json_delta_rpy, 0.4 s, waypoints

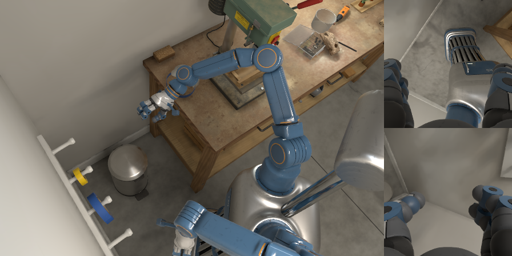R 559 -273 302, 55 60 -59, 54 29 79, 60, tips 0 -42 116, 15 41 117, -15 41 118. L 357 169 389, 0 0 -100, 0 -100 0, 115, tips 0 72 116, 15 -71 117, -15 -71 117. Camera 422 357 1433, -3 -47 -88, -98 -15 11

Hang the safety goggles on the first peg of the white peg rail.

{"right": {"position": {"x": -44.5, "y": -128.9, "z": -36.3}, "rotation": {"roll": -23.6, "pitch": 5.9, "yaw": 4.4}, "grip": 0.52, "thumb": {"thumb_x": 0.0, "thumb_y": 0.4, "thumb_z": 0.1}, "index": {"index_x": 0.1, "index_y": -0.2, "index_z": 0.1}, "middle": {"middle_x": 0.1, "middle_y": -0.2, "middle_z": 0.0}}, "left": {"position": {"x": 0.2, "y": -0.1, "z": 0.0}}}
